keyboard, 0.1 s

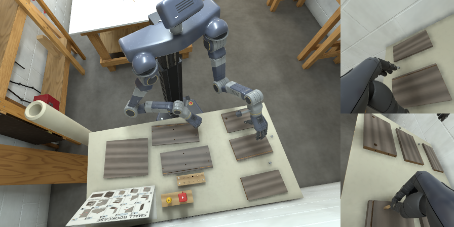R 83 1167 426, 1 100 0, 93 -1 -36, 0, tips 14 42 125, 17 52 126, 6 44 66, -10 42 59, -22 40 54. L 400 1031 325, 0 100 0, -48 0 88, 96, tips 15 12 123, 21 -106 124, 4 -106 125, -13 -107 122, -28 -104 102. Base. Camera 2031, -7 91 40, 100 8 0

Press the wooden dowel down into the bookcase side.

R> d3 f6 s2 thumb 0 -6 1 index 0 6 1 middle 0 0 3 ring 0 0 2 little 1 0 2
